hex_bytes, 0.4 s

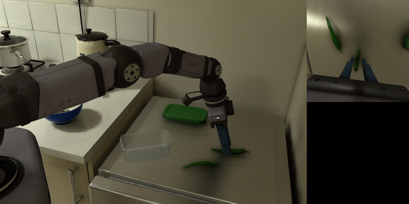R 238 572 747, 29 95 -4, 20 -2 98, 34. Camera 598, 0 48 88, 100 0 0

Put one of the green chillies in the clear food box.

8287F987D800800800C78
